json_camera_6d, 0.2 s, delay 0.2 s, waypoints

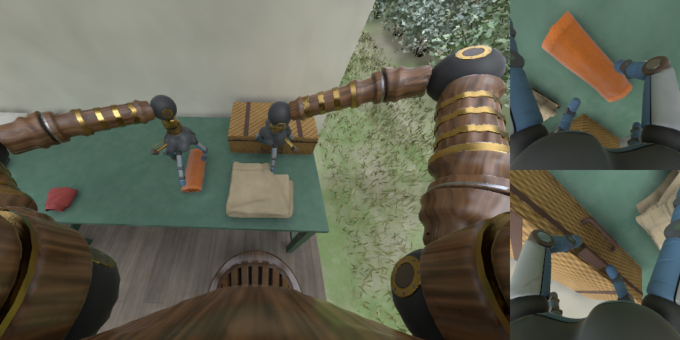R 90 -144 846, 2 15 99, -100 -4 3, 73, tips 0 -47 178, 146 0 157, 0 46 179, -145 0 158. L -312 -55 815, 0 56 83, -100 4 -3, 100, tips 0 59 179, 146 0 157, 0 -60 179, -146 0 157. Base. Head 0 56. Camera 1552, 0 -55 -83
{"right": {"position": [0.090, -0.144, 0.846], "rotation": [-0.043, 0.988, -0.147, -0.999, -0.039, 0.029], "gripper": 0.073, "thumb": [0.000, -0.047, 0.178], "index": [0.146, 0.000, 0.157], "middle": [0.000, 0.046, 0.179], "ring": [-0.145, 0.000, 0.158]}, "left": {"position": [-0.312, -0.055, 0.815], "rotation": [0.052, 0.830, -0.556, -0.999, 0.043, -0.030], "gripper": 0.100, "thumb": [0.000, 0.059, 0.179], "index": [0.146, 0.000, 0.157], "middle": [0.000, -0.060, 0.179], "ring": [-0.146, 0.000, 0.157]}, "base": [0.000, 0.000, 0.000], "head": [0.005, 0.979]}

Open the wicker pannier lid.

{"right": {"position": [0.089, -0.143, 0.846], "rotation": [-0.044, 0.987, -0.155, -0.999, -0.040, 0.028], "gripper": 0.055, "thumb": [0.000, -0.036, 0.178], "index": [0.146, 0.000, 0.157], "middle": [0.000, 0.036, 0.179], "ring": [-0.146, 0.000, 0.158]}, "left": {"position": [-0.312, -0.055, 0.815], "rotation": [0.061, 0.830, -0.555, -0.998, 0.050, -0.035], "gripper": 0.100, "thumb": [0.000, 0.059, 0.179], "index": [0.146, 0.000, 0.157], "middle": [0.000, -0.059, 0.178], "ring": [-0.145, 0.000, 0.158]}, "base": [0.000, 0.000, 0.000], "head": [0.005, 0.979]}
